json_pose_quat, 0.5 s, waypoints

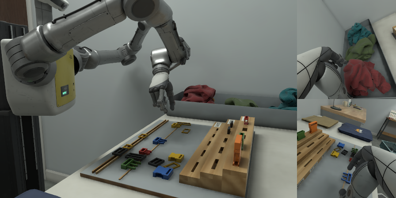R 538 -117 116, 30 -16 -94, -42 -91 2, 33, tips 14 16 125, 16 84 125, 7 47 80, -11 44 71. L 591 326 294, 0 0 -100, -100 0 0, 104, tips 9 10 133, 25 -112 135, 6 -113 135, -11 -113 131. Base. Camera 490 -987 329, -3 98 -19, 100 3 0
{"right": {"position": [0.538, -0.117, 0.116], "rotation": [0.048, 0.962, -0.212, 0.165], "gripper": 0.033, "thumb": [0.014, 0.016, 0.125], "index": [0.016, 0.084, 0.125], "middle": [0.007, 0.047, 0.080], "ring": [-0.011, 0.044, 0.071]}, "left": {"position": [0.591, 0.326, 0.294], "rotation": [0.002, 0.707, -0.707, 0.000], "gripper": 0.104, "thumb": [0.009, 0.010, 0.133], "index": [0.025, -0.112, 0.135], "middle": [0.006, -0.113, 0.135], "ring": [-0.011, -0.113, 0.131]}, "base": [0.000, 0.000, 0.000]}

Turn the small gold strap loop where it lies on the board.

{"right": {"position": [0.446, -0.127, 0.055], "rotation": [0.024, 0.975, -0.220, 0.010], "gripper": 0.027, "thumb": [0.014, 0.019, 0.124], "index": [0.016, 0.080, 0.124], "middle": [0.007, 0.047, 0.079], "ring": [-0.011, 0.044, 0.070]}, "left": {"rotation": [0.001, 0.707, -0.707, -0.001]}}
